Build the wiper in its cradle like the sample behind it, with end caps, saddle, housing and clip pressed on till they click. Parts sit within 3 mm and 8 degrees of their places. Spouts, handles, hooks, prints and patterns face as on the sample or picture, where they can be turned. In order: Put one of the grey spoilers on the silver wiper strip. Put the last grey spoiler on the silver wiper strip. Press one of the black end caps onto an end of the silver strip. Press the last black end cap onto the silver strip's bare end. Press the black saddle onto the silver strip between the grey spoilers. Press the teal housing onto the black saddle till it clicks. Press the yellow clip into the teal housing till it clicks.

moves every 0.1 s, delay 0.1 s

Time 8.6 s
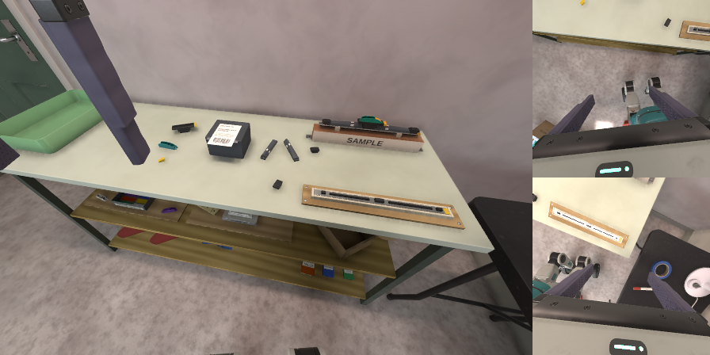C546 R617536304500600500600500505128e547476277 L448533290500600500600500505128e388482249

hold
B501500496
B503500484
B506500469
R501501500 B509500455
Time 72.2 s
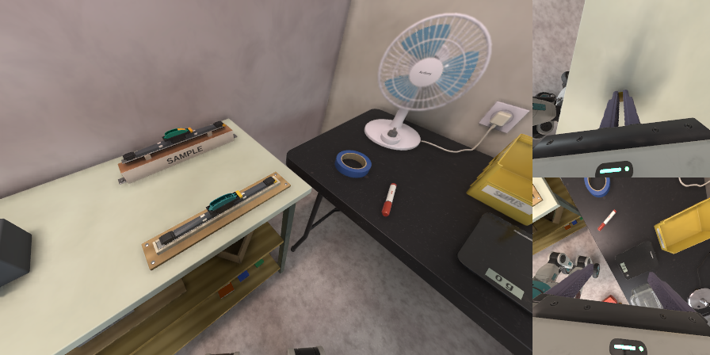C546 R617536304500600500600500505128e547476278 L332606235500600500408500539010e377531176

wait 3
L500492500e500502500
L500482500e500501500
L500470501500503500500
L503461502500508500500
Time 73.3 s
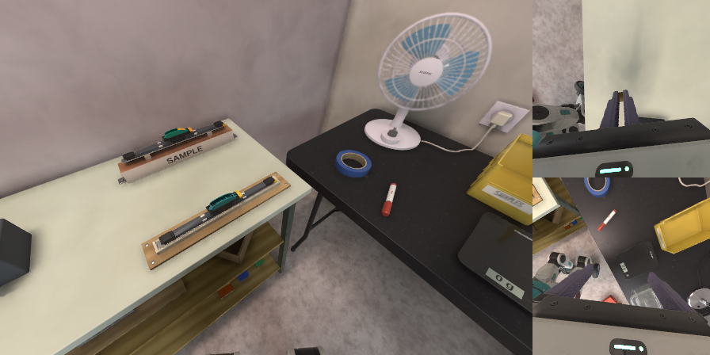C546 R617536304500600500600500505128e547476278 L341584241501600498427502568010e376527177

L553500535498537497500
L554501534498536498500
L554501534497536498500
L553500535497537498500
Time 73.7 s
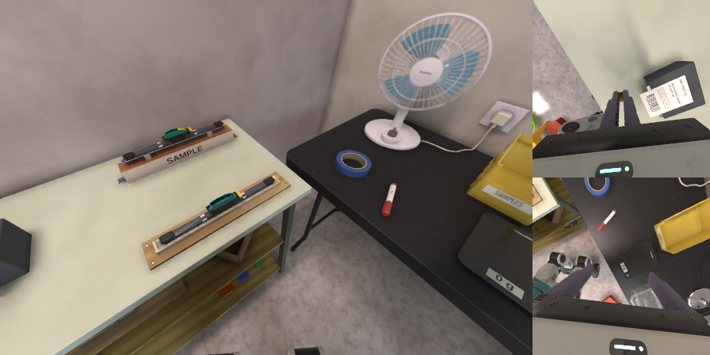C546 R617536304500600500600500505128e547476278 L364583256501600493475507597010e371525185

L553501535497537499500e480511551
L553501534498536500500e482516558
L553500534498536500500
L553500534498536500500
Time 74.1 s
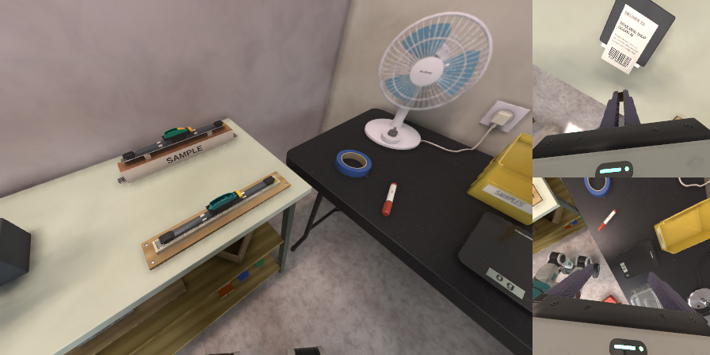C546 R617535304500600500600500505128e547476278 L388583271495599489532512594010e363530207

L553501534497536500500
L553500535498536501500e512512581
L554500535499536501500e521503577
L554500534499536501500e527491570
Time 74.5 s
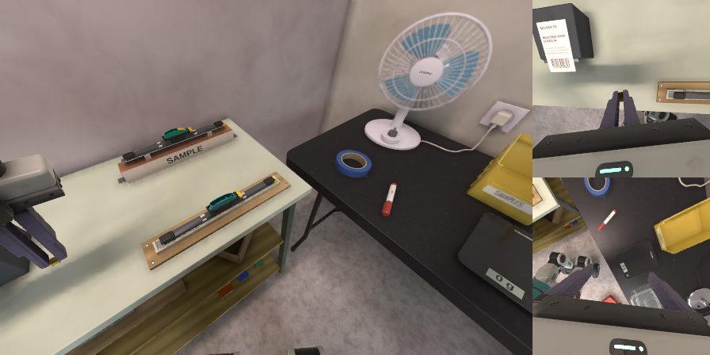C546 R617536304500600500600500505128e547476278 L412583286488599490577516562010e364536242

Re500499500 L554500534499536502500e533478561
L554500534500536502500e538468554
L553500534501536502500e541465545
L553500535501536501500e545469539
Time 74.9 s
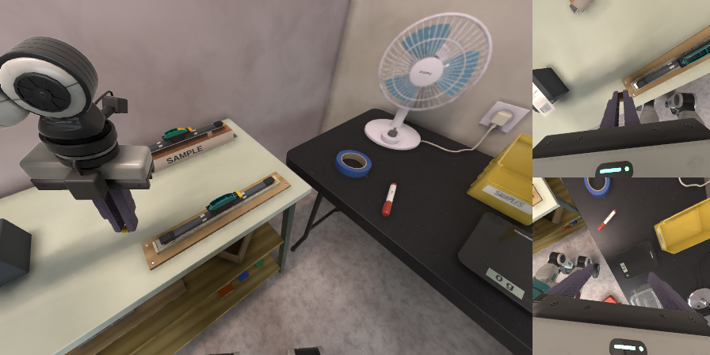C546 R617536304500600500600500505128e547476278 L436583301479598497597521512010e379528271

L553500535501536501500e546482535
L553500535501537501500e546493531
L554501535502537501500e544497526
L552502533502536501500
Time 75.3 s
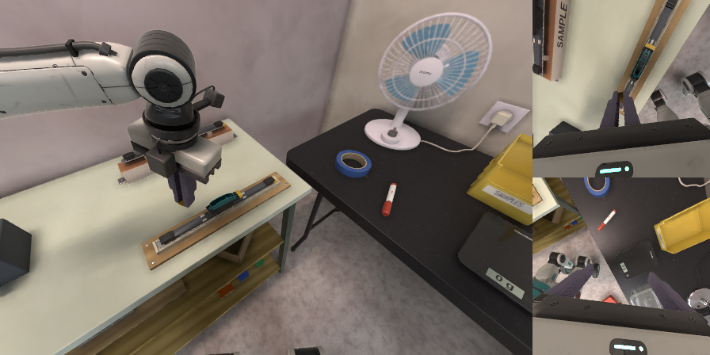C546 R617536304500600500600500505128e547476278 L459583317477597510587524458010e400519287

L544507528502531501500
L533512522502524500500
L518513513502516499500
L507513505501509499500
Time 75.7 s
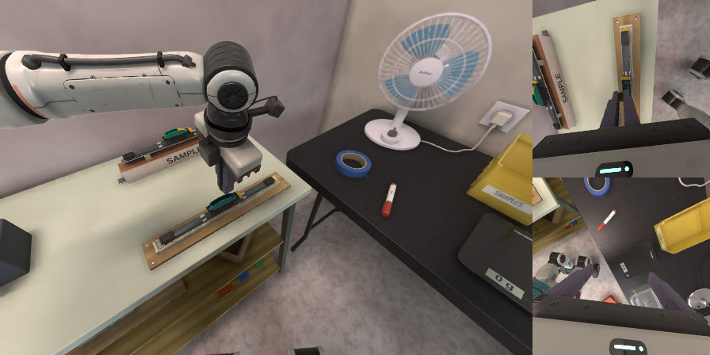C546 R617536304500600500600500505128e547476278 L476587327482596521562528426010e415520295

L501509501
L500503500500501500500
L500501500
hold
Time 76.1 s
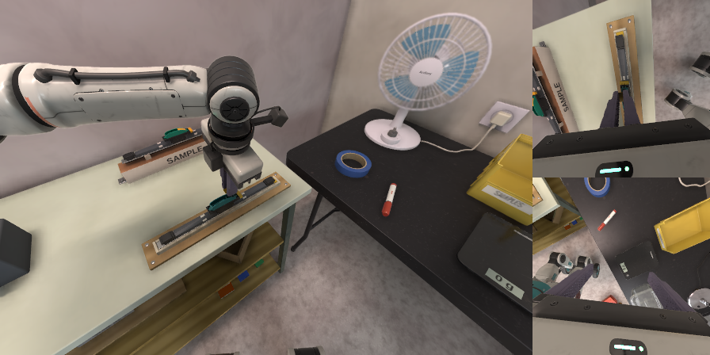C546 R617536304500600500600500505128e547476278 L477589328483596522557528423010e416522295

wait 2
L500503500
L500507499
L502508497
L503506497499500499500
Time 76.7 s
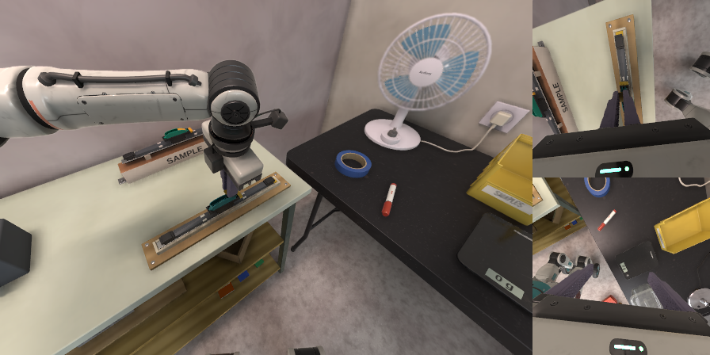C546 R617536304500600500600500505128e547476278 L477591328483596522557528423010e416523295

L501503499494500495500
L499502501488500490500
L499502501486500489500
L499502501487500490500
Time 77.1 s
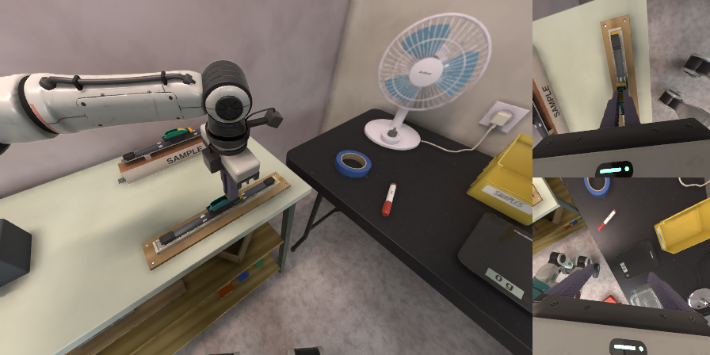C546 R617536304500600500600500505128e547476278 L478593327490599513559516421010e413526295

L500501501492500494500
L500501501
hold
hold
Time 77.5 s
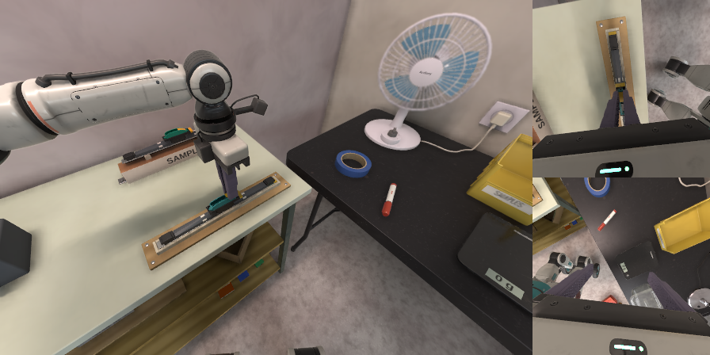C546 R617536304500600500600500505128e547476278 L478593328500600500560500420010e411529294

L500501500500500500510
hold
hold
hold
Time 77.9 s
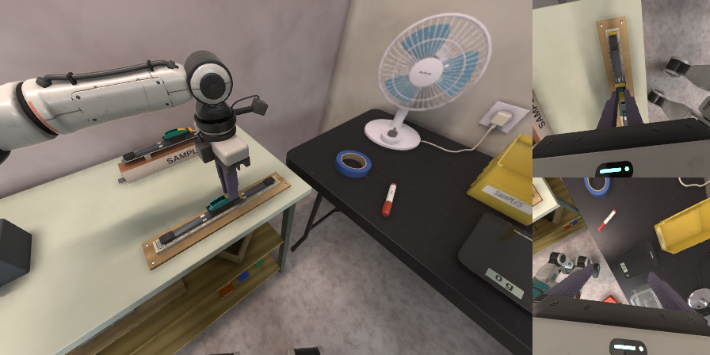C546 R617536304500600500600500505128e547476278 L478594328500600500560500420020e410529294

L502498501
L504496503
L504496503
L502498502
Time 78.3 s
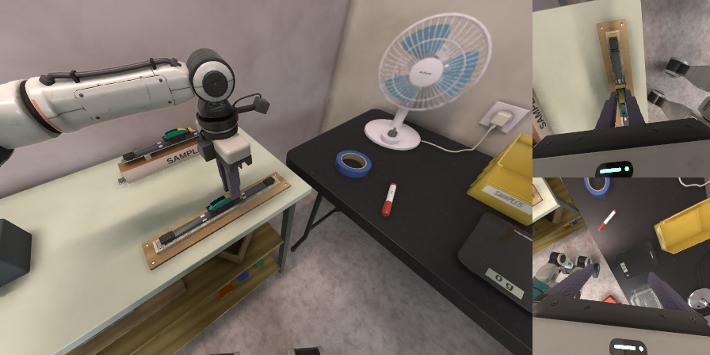C546 R617536304500600500600500505128e547476278 L479593328500600500560500420020e411529294

hold
L500500500
hold
L500500500500500500480
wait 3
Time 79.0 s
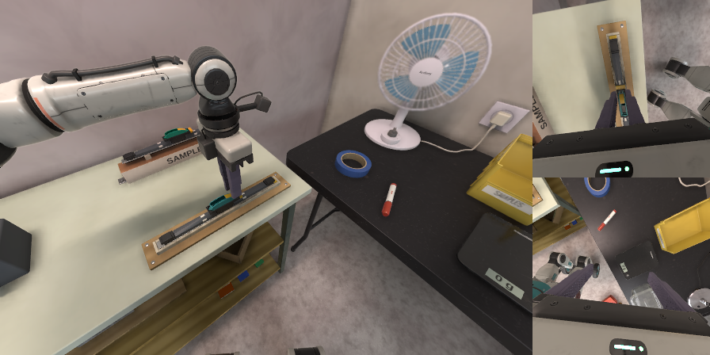C546 R617536304500600500600500505128e547476278 L479592329500600500560500420016e412529295

hold
hold
L500502500
L500503500
L500505500e500500500
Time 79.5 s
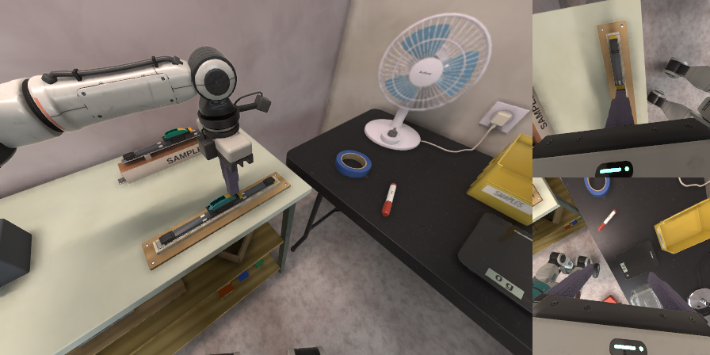C546 R617536304500600500600500505128e547476278 L479593329500600500560500420000e412529295

L500506499e498499499
L499508499499500500500
L498512498
L498514498
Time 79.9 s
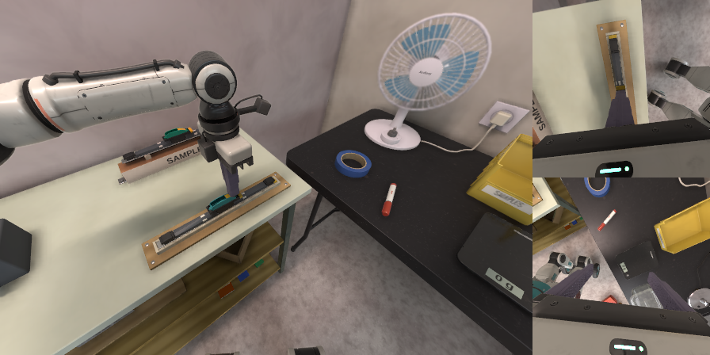C546 R617536304500600500600500505128e547476278 L479594329500600500560500420000e412529295

L498514498
hold
hold
L499505499
L500497500500500500540
